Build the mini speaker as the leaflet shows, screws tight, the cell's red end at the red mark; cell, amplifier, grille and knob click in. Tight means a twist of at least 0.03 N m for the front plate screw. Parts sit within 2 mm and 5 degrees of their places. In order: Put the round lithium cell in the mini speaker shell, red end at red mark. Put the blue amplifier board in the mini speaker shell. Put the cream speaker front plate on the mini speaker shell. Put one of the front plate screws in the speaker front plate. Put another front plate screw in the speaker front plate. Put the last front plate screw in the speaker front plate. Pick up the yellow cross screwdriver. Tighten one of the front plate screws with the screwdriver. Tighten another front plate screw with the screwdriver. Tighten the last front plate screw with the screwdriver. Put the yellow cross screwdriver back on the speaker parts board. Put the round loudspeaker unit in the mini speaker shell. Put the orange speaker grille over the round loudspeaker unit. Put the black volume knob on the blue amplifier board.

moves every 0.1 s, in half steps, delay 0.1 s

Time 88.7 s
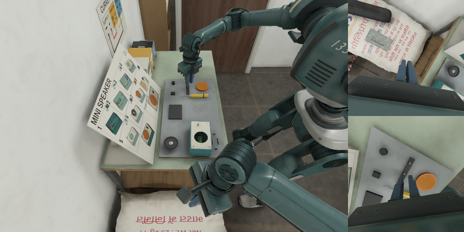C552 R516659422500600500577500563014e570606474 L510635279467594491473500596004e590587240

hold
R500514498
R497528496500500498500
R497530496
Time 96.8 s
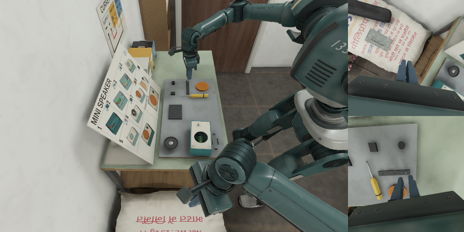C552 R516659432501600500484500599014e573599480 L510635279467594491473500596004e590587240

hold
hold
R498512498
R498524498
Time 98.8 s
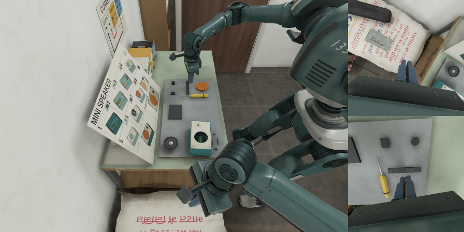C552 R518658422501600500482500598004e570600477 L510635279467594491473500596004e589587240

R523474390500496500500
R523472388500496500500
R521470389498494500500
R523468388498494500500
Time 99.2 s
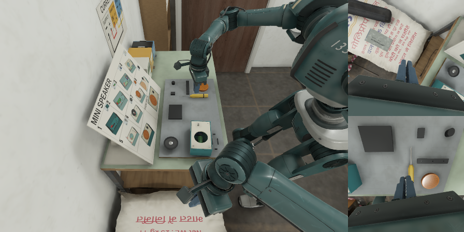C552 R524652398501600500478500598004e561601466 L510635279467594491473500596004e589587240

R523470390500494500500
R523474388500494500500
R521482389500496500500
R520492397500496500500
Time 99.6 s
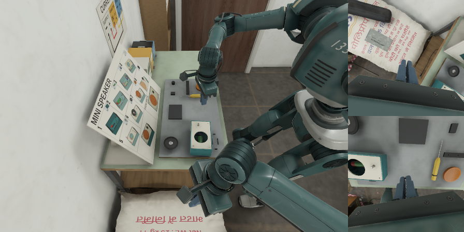C552 R529646375500600500474500597004e553600448 L510635279467594491473500596004e589587240

R517504414500496500500
R513514433498496500500
R509522460
R505524481
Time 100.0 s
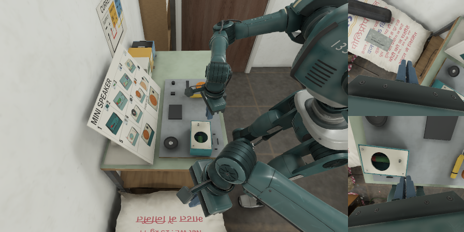C552 R533648357501600500471500596004e550601430 L510635279467594491473500596004e589587240

R501518494
hold
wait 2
R500502502
R503504504
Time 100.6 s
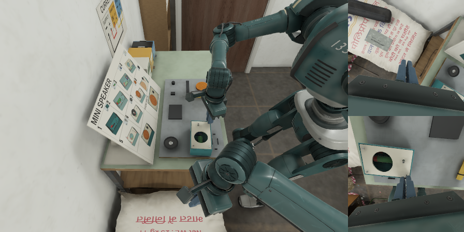C552 R533650356500600500472500596004e550602430 L510635279467594491473500596004e589587240

R503508506502500500500
R501508504
R500508500
R500508498
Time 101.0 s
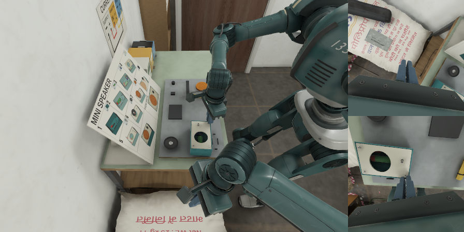C552 R533652357501600501472499596004e550602430 L510635279467594491473500596004e590587240

R500508500
hold
hold
R500502500
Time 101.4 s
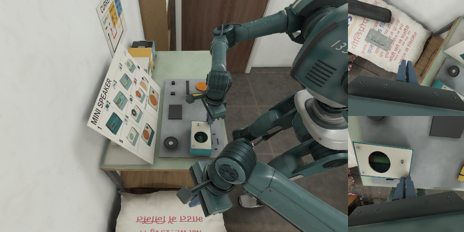C552 R534653357501600501472500596004e550603430 L510635279467594491473500596004e590587240

R500504500
R500506500
hold
R500502500
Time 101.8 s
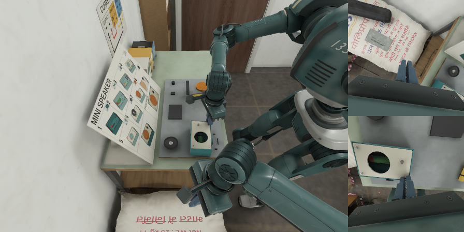C552 R534654357501600501472500596004e550603430 L510635279467594491473500596004e590587240

hold
hold
R500500500500500500510
hold
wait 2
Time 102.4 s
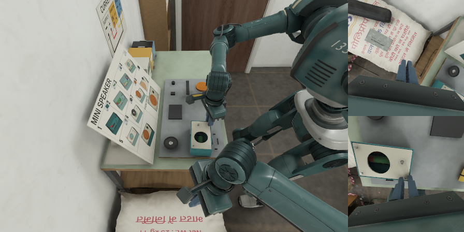C552 R534654357501600501472500596014e550603430 L510635279467594491473500596004e589587240

R499494504
R498482511500502502500
R493474532497506509523
R488478561495510515500
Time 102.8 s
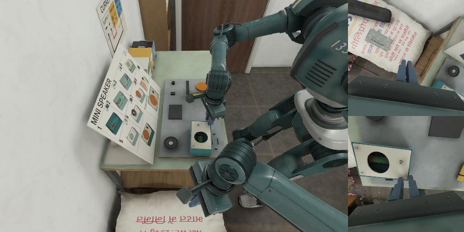C552 R533651359499600501473499596015e550602433 L510635279467594491473500596004e590587240

R481484587490512524500
R475490600484516535500
R476496606486516533500
R481500611496518523500
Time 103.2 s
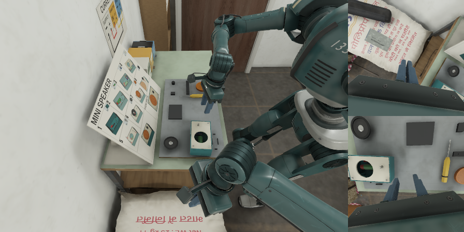C552 R528648377479597492482504598037e558602458 L510635279467594491473500596004e590587240

R483510609504518511500
R486524602509516506500
R488536583507514505500
R490544561503510506500
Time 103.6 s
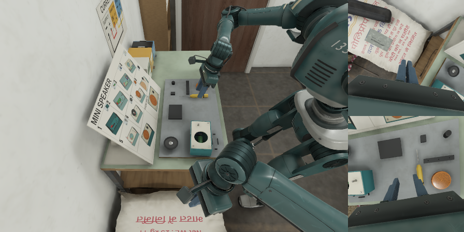C552 R524652400469595498494501600037e568602473 L510635279467594491473500596004e590587240

R494542536501506504500
R497536517
R499524506500500502500
hold
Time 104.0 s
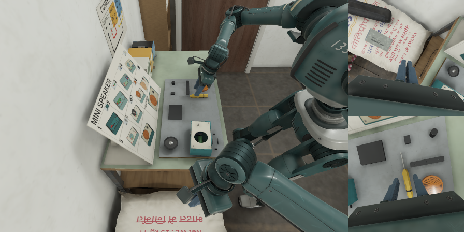C552 R523660406467594499498500600037e571605476 L510635279467594491473500596004e590587240

hold
R500500498
hold
R498508498
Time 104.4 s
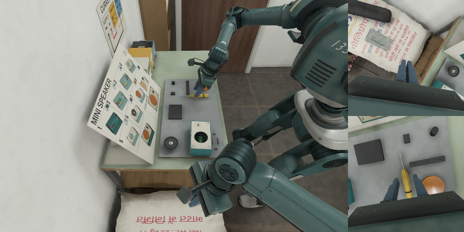C552 R523660406466594499498500600037e571605476 L510635279467594491473500596004e589587240

R493518497500502500500
R489526498500502498495
R489526498e495504493
R494518499
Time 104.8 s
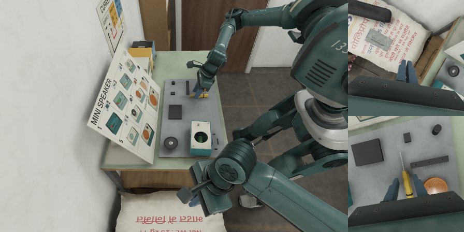C552 R522664406467594499499500600035e571606475 L510635279467594491473500596004e589587240

R496508501
R500502500500500502468
hold
hold
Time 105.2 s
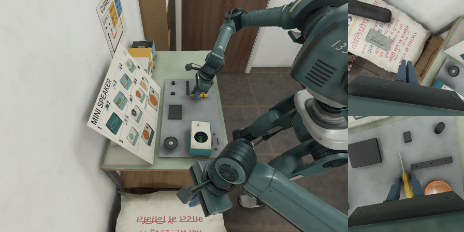C552 R521666406467594499499500600024e570606474 L510635279467594491473500596004e589587240

hold
R500494498500500498500 L504498510502498500540
R501480494497502496500 L509492529508498501540
R501466482490512492500 L516486558516496501537
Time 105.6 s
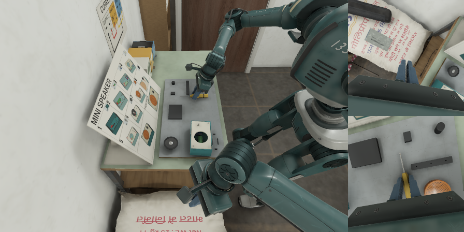C552 R521666406467594499499500600017e570606474 L511635280467594491473499596009e589587240

R504460465480522481500 L525478587523492502500e492494501
R505448446475532472500 L533472606529490503500
R507432434471542462500 L537466619533490502500
R507422426470546457500 L538464623535490502500
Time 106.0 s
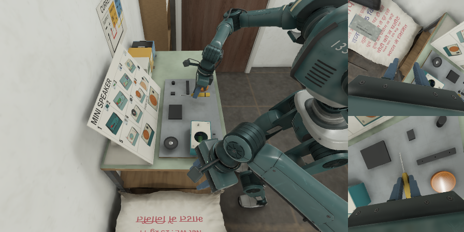C552 R522657399478597492514511598017e567605471 L515630296465594504468484593045e587587241

R507418426472548454500 L538462621535490500500
R507420426475548452500 L538462623535490500500
R509426425479546451500 L538462623535490500500
R508440432484540454500 L537464619534492498500e453504535
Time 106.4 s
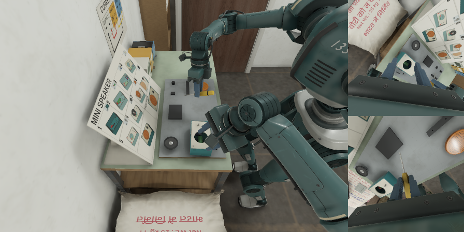C552 R524640383506597475553518583017e558603459 L523622323463590524461461584046e580588245

R506462442489534459500 L534470610532492496500e455504534
R503480457492526467500 L532478600528494497500
R503492471494518477500 L530486590526494497500
R501498484496510489500 L523492573522494498500
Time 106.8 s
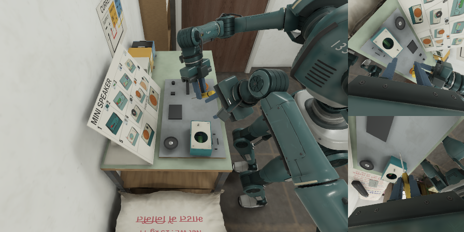C552 R525631370529588463576502564017e553602448 L531615349462581544456442569046e567591255

L516496554516496499500
R500500498 L510500533510498498500
R500502500500500500500 L504500513
hold
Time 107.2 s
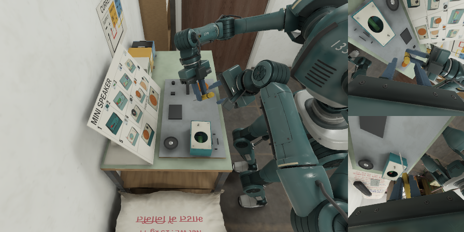C552 R526630368530587461578501562017e553602447 L534615359461577550453436561046e564593259

L500500500
hold
L497508505500500502500
L490518512
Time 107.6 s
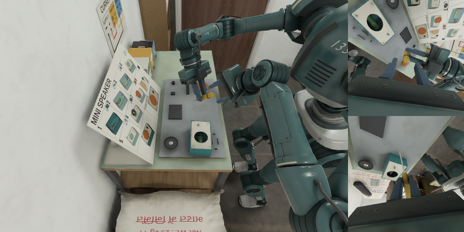C552 R526631368531587461578500562017e553603447 L534615360461577551453436561046e564594260

L483530519500500502500
L480538526
L482536525498500502484
L487528519
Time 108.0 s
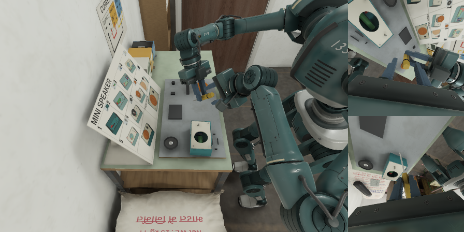C552 R526631368531587461578500562017e553603447 L530621364460576551454435561046e562597263

L492518512500500500500e495504507
hold
L498500500
hold
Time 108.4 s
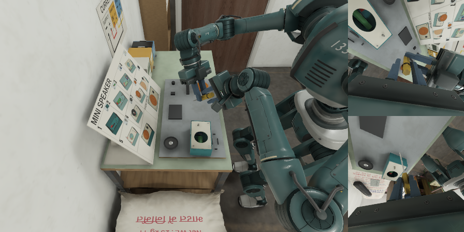C552 R526631368531587461578500562017e553603447 L529624366460576551454435561030e561598265

L500500500500500500470
L500500500
hold
hold
hold
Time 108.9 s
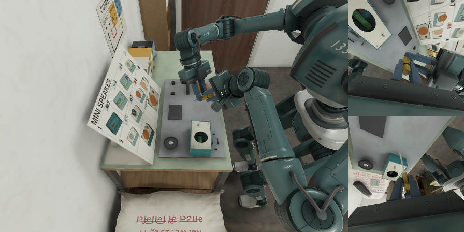C552 R526631368531587461578500562017e553603447 L529624366460576551454435561016e561598265

hold
hold
hold
R500500500500500500519
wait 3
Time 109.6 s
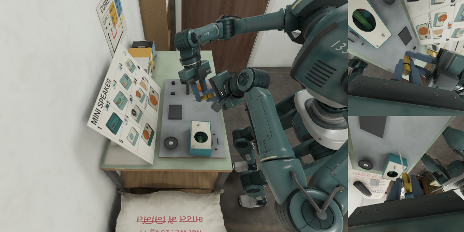C552 R526631368531587461578500562030e553603447 L529624366460576551454435561016e561598265

hold
hold
R498490502 L497498494499496496500
R494476509 L493494483498490486500
R489460528 L486490464495476474500
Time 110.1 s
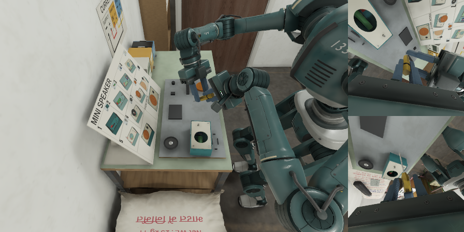C552 R525628369530587461578501562036e553601447 L528624364462579549449438560016e561598265

R489450553 L478488447491464463500
R494454578 L474490435486454456500
R499472600 L471492428481446452500
R502492605e534478575 L470498424478440453500
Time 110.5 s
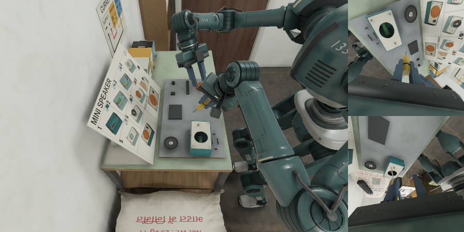C552 R523620382530587461579501562036e554597453 L524622353473590534421459545016e560594265

R503506595e535478569 L470502422474438456500
R503510573 L473506428475442464500
R502512548 L476510435475448472500
R501510526 L483514452480462481500
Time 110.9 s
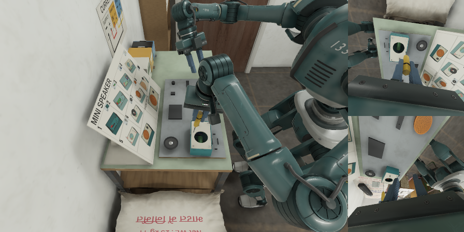C552 R523621401530587461579501562036e562595469 L517623336494600507400494505016e556588268

R500506512 L489520470486476488500
L493518483491488494500
hold
L500502500500498500500
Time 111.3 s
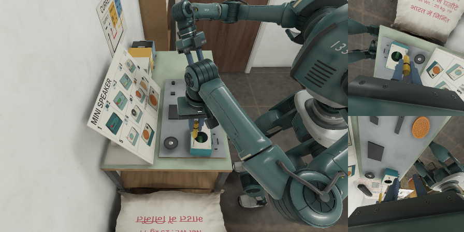C552 R523622402531587461578500562036e563595470 L516626331500600500400500494016e556588270

hold
hold
L500506500
L500512502
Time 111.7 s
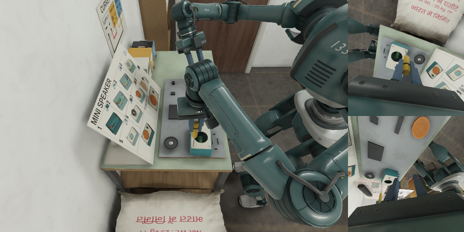C552 R523622402531587461578500562036e563595470 L516626331500600500400500493016e556588270

L500512502
L500510502500508500500
L500506500500550500500
L500504500500594502500e501490496
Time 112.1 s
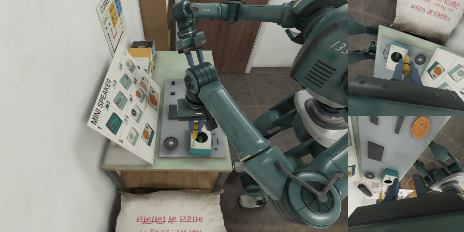C552 R523622402531587461578500562036e562595470 L516628332500600500400500508016e556589270

R500500500 L500504500500616500500
L500504500500622500500
L498504500500622500500
L498504500500620502500
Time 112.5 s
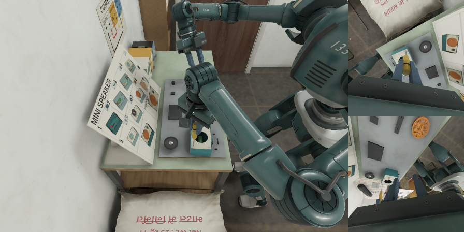C552 R523622402531587461578500562036e563595470 L516628332500600500441500581016e556588269

L498504500500620502500
L498504500500622502500
L498504500500622502500
L498504500500622502500
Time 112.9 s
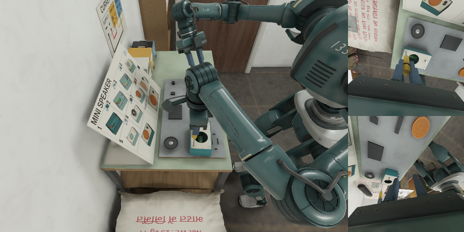C552 R523622402531587461578500562036e563595470 L516628332500600500514500599016e556587269

L498504500500622502500
L498504502500622500500
L498504502500620500500
L498504502502620500500
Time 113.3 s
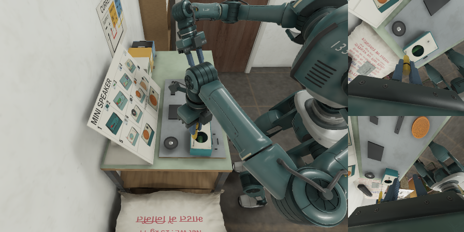C552 R523622402531587461578500562036e563595470 L516628332500600499586500551016e556587269

L498504502502622502500
L498504502502620502500
L498502502502620500500
L498502502502620500500
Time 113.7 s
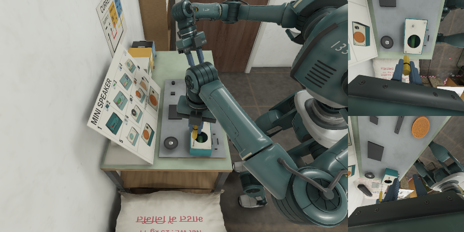C552 R523622402531587461578500562036e563595470 L516628332500600499590499456016e556586269

L500502502502622500500
L500502502502622502500e503490493
L500502502502620500500
L500502502500612500500
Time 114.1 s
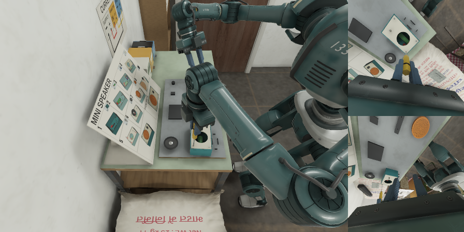C552 R523622402531587461578500562036e562595470 L516629332500600500522500403016e556584269

L500496502500572500500
L500492502502520500500
L500492500502456500500
L500496498500406500500
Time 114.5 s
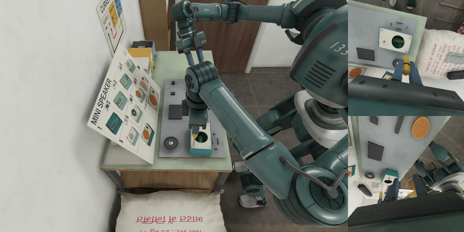C552 R523622402531587461578500562036e562595470 L516628332500600500497500400016e556584269

L500498500500384500500
L500500502502380500500
L500500500502380500500
L498500500500380500500
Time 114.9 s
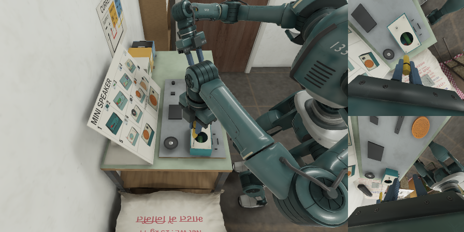C552 R523622402531587461578500562036e562595470 L516627332500600500572500431016e556585269

L498500500500380500500
L500500500500382500500
L500500498502380500500
L500500498502380500500
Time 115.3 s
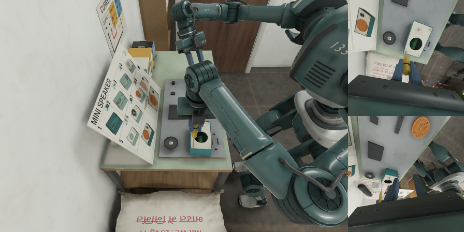C552 R523622402531587461578500562036e562595470 L516627332500600500599500512016e556585269

L500500500500380500500
L500500500500380500500
L500500500500380500500
L500500498500382498500
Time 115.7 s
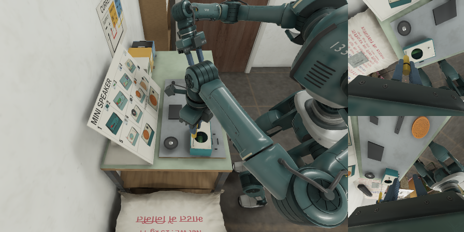C552 R523622402531587461578500562036e562595470 L516627332499600500554500584016e556586269

L500500500502380498500
L502500500502380500500
L502500500500380500500e502496498
L500500500500380500500
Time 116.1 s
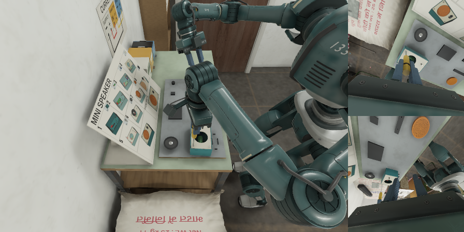C552 R523622402531587461578500562036e562595470 L516627331500600500468500595016e556587269

L500500500500382500500
L500500500500380498500
L500500500500380498500
L500500502500388500500
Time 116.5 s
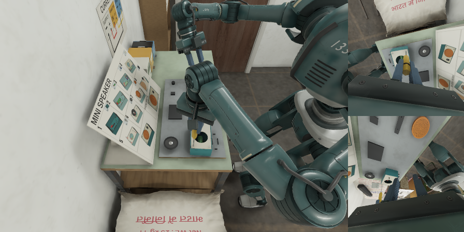C552 R523622402531587461578500562036e563595470 L516627331500600500407500536016e556587269

L500500500500428500500
hold
L500500500500496500500
hold
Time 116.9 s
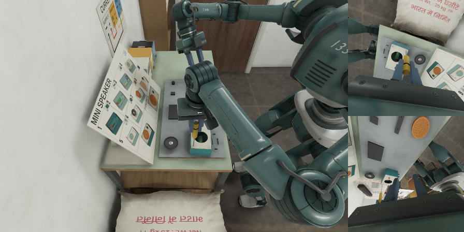C552 R523622402531587461578500562036e563595470 L516627332500600500400500494016e556587269

hold
L502506500
L502510500500508500500
L500508500500548500500
L500504500500592500500
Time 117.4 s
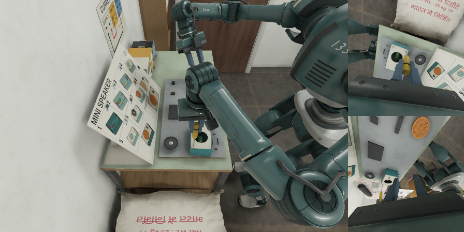C552 R523622402531587461578500562036e563595470 L516628332500600500400500496016e556588269

L500504500500616500500
L500504500500620500500
L498502500500620500500
L498502500500620500500
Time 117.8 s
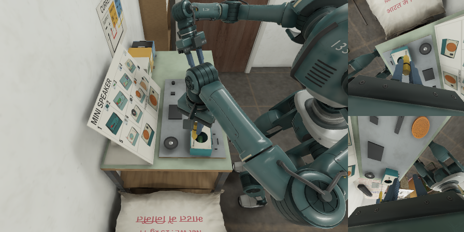C552 R523622402531587461578500562036e563595470 L516629332500600500425500566016e556587269

L498502500500620500500
L500502502500620502500
L500502502500620502500
L500502502500620502500
